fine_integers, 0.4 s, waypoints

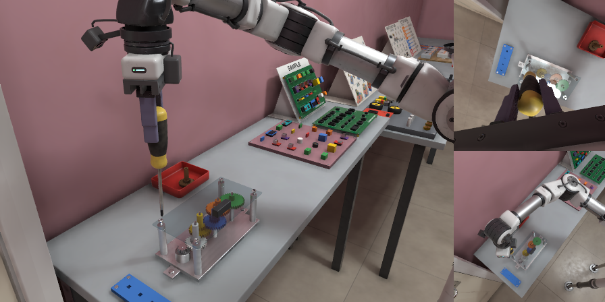R 486 495 1065, 2 1 -100, 81 -59 1, 33. Base. Camera 12 692 1275, 73 -52 -44, -58 -82 1
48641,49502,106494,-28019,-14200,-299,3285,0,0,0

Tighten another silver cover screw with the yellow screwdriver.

49163,49671,105953,-23317,-20907,-242,2360,-4,-1,0
